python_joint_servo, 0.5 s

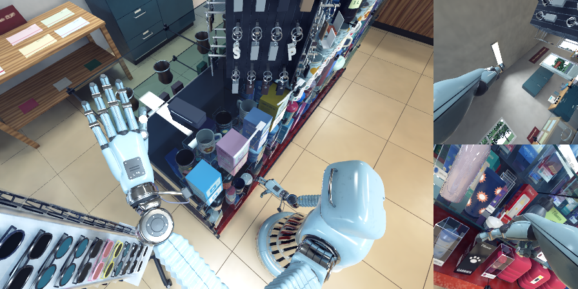R joints -10 15 -33 84 -81 -35 105, 376 -150 39, 21 -2 -98, 97 -15 21, 80, tips 77 56 112, 25 159 126, 7 147 127, -9 58 72, -21 59 66. L joints 170 83 -142 72 -165 -19 -79, 665 288 1021, 81 -17 -57, -47 40 -79, 54, tips 57 -141 61, 29 -204 87, 5 -218 91, -20 -206 88, -45 -176 76. Torso joints 267. Camera 301 339 1428, 35 -34 -87, -76 -64 -5
right.servo_j([-0.170, 0.264, -0.574, 1.459, -1.422, -0.605, 1.840])
right.gripper.move(0.080)
right.move_thumb(0.077, 0.056, 0.112)
right.move_index(0.025, 0.159, 0.126)
right.move_middle(0.007, 0.147, 0.127)
right.move_ring(-0.009, 0.058, 0.072)
right.move_little(-0.021, 0.059, 0.066)
left.servo_j([2.961, 1.449, -2.474, 1.251, -2.880, -0.328, -1.372])
left.gripper.move(0.054)
left.move_thumb(0.057, -0.141, 0.061)
left.move_index(0.029, -0.204, 0.087)
left.move_middle(0.005, -0.218, 0.091)
left.move_ring(-0.020, -0.206, 0.088)
left.move_little(-0.045, -0.176, 0.076)
torso.move(0.267)

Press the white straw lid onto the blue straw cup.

right.servo_j([0.144, 0.133, -0.596, 1.215, -1.127, -0.905, 1.781])
right.move_thumb(0.078, 0.055, 0.112)
right.move_index(0.026, 0.159, 0.126)
right.move_middle(0.007, 0.146, 0.127)
right.move_ring(-0.010, 0.058, 0.073)
right.move_little(-0.019, 0.059, 0.066)
left.servo_j([2.960, 1.450, -2.473, 1.253, -2.879, -0.326, -1.373])
left.move_middle(0.005, -0.217, 0.092)
left.move_ring(-0.020, -0.205, 0.089)
left.move_little(-0.045, -0.176, 0.077)
